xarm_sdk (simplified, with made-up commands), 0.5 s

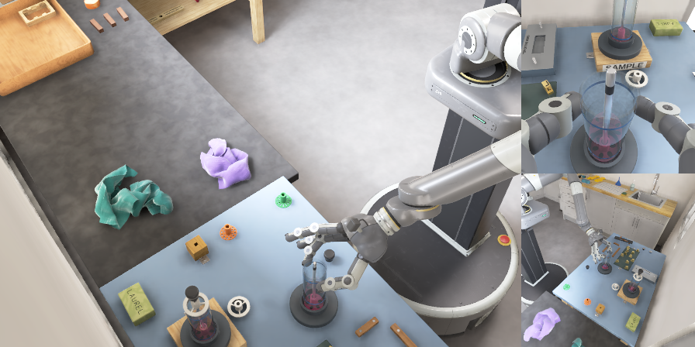R 698 98 1004, 85 -23 -47, -26 -97 0, 46, tips 0 -35 175, 30 95 176, 0 34 178, -30 95 176. Base. Camera 1152 559 2192, -35 -51 -79, -77 63 -6
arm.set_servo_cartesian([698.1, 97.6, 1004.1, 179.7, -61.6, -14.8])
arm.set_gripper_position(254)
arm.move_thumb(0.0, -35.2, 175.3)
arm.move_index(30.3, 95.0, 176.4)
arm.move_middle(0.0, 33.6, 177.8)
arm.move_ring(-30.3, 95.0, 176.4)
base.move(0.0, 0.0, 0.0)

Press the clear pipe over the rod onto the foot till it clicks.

arm.set_servo_cartesian([698.1, 96.8, 995.6, 178.7, -61.7, -13.9])
arm.set_gripper_position(171)
arm.move_thumb(0.0, -8.2, 166.3)
arm.move_index(30.3, 95.8, 175.8)
arm.move_middle(0.0, -9.4, 158.8)
arm.move_ring(-30.3, 95.8, 175.8)
